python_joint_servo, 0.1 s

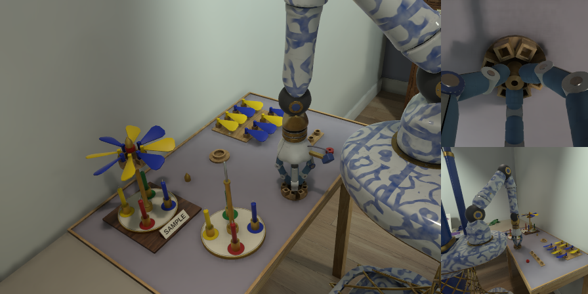R joints -26 38 2 138 -15 5 -26, 323 136 34, 0 0 -100, 38 93 0, 12, tips 0 -14 145, 12 7 145, -12 7 145. Torso joints 561. Base. Camera -175 790 761, 62 -52 -59, -69 -71 -10
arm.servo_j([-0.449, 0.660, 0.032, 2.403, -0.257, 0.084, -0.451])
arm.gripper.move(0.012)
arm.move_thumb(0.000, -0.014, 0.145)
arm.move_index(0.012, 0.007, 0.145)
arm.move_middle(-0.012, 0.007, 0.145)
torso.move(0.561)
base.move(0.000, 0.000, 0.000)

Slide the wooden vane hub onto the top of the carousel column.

arm.servo_j([-0.448, 0.658, 0.032, 2.404, -0.257, 0.085, -0.451])
arm.gripper.move(0.000)
arm.move_thumb(0.000, -0.003, 0.139)
arm.move_index(-0.002, -0.001, 0.137)
arm.move_middle(0.003, -0.001, 0.136)
